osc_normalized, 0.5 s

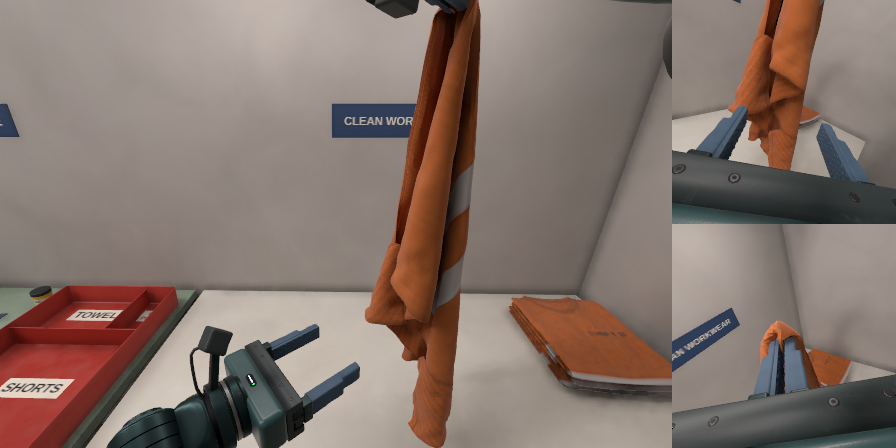R 569 -117 1587, 63 -75 -18, -76 -64 0, 4. L 428 30 1158, 65 -76 0, -76 -65 0, 78. Base. Head 3 22. Camera 122 5 1466, 93 5 -37, 5 -100 0

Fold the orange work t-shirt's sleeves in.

[-0.014, -0.047, -0.003, -0.002, -0.001, 0.306, 0.95, 0.024, -0.013, -0.081, 0.008, 0.005, -0.050, -0.42, 0.000, 0.000, 0.000, 0.000, 0.000]
